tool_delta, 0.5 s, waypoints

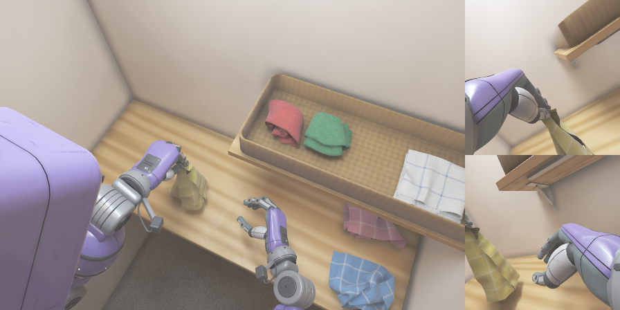R -8 820 298, -70 49 52, 45 -25 86, 27, tips 15 26 124, 21 68 126, 4 68 126, -13 69 122. L -151 690 369, 21 89 40, -39 45 -80, 0, tips 15 -40 125, 22 -50 126, 4 -47 126, -13 -47 122. Base. Camera 1748, -4 87 49, 100 5 0

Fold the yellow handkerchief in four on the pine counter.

R474511533498521532507t500497500i500504500m500504500r500504500 L514491499495484470501t502480492i498512495m501506497r500499499 B500500500
